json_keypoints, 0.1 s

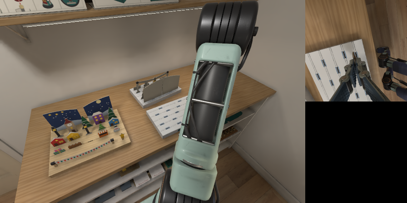R 359 -397 96, -1 0 -100, -100 -1 1, 2. Base. Head -27 43. Camera -6 97 637, 66 -33 -68, -45 -89 0
{"arm": {"points": [359.3, -397.0, 216.2, 369.4, -396.3, 96.1, 347.7, -396.7, 96.2]}, "base": [0.0, 0.0, 0.000], "head": [-0.469, 0.746]}

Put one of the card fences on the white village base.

{"arm": {"points": [357.5, -398.4, 207.2, 366.8, -397.7, 87.1, 346.8, -398.0, 87.2]}, "head": [-0.466, 0.745]}
